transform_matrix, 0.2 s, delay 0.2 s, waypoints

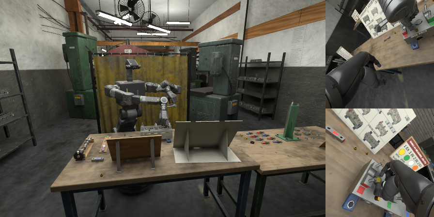R 582 59 102, -5 -9 -99, 91 -42 -1, 11, tips 18 28 107, 18 64 108, 6 45 64, -10 42 57, -22 41 52. L 402 271 227, 0 17 -99, -100 0 0, 25, tips 15 -19 125, 15 -74 126, 7 -44 74, -10 -40 66, -22 -39 60. Base. Camera 1598 -623 590, -81 53 -26, 55 84 -1
right matrix: 0.422 0.905 -0.051 0.582 0.900 -0.425 -0.095 0.059 -0.108 -0.006 -0.994 0.102; gripper: 0.011; thumb: 0.018 0.028 0.107; index: 0.018 0.064 0.108; middle: 0.006 0.045 0.064; ring: -0.010 0.042 0.057; little: -0.022 0.041 0.052
left matrix: -0.004 -1.000 0.004 0.402 -0.986 0.005 0.167 0.271 -0.167 -0.003 -0.986 0.227; gripper: 0.025; thumb: 0.015 -0.019 0.125; index: 0.015 -0.074 0.126; middle: 0.007 -0.044 0.074; ring: -0.010 -0.040 0.066; little: -0.022 -0.039 0.060
base: 0.000 0.000 0.000

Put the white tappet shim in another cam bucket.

right matrix: 0.409 0.911 -0.048 0.582 0.906 -0.412 -0.094 0.059 -0.105 -0.006 -0.994 0.116; gripper: 0.019; thumb: 0.017 0.024 0.107; index: 0.017 0.070 0.108; middle: 0.006 0.045 0.070; ring: -0.010 0.040 0.064; little: -0.022 0.040 0.058
left matrix: -0.016 -1.000 0.010 0.402 -0.986 0.017 0.168 0.271 -0.168 -0.007 -0.986 0.227; ring: -0.010 -0.041 0.066; little: -0.021 -0.039 0.060
base: 0.000 0.001 0.000
